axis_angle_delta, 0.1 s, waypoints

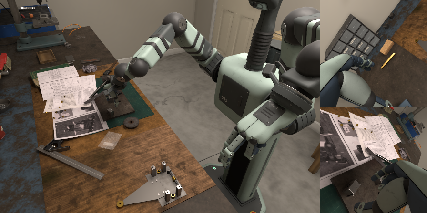R 551 -264 986, 0 0 -100, 30 -96 0, 33, tips 13 8 104, 13 71 105, 5 36 62, -8 34 56. L 432 333 1213, 0 0 -100, -100 0 0, 81, tips 13 11 103, 20 -89 104, 5 -89 105, -9 -33 55. Base. Camera 711 519 1544, -36 -71 -60, -90 45 0

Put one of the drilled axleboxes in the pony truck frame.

right position: 1.0 -0.5 -1.9; thumb: 0.0 0.0 0.0; index: 0.0 0.0 0.0; middle: -0.1 0.0 0.0; ring: 0.0 0.0 -0.1
left position: 0.0 0.0 0.0; rotation: 0.43 -0.90 0.04 0.1; thumb: 0.0 0.0 0.0; index: 0.0 0.0 0.0; middle: 0.0 0.0 0.0; ring: 0.0 0.0 0.0
base: 0.0 0.0 0.0
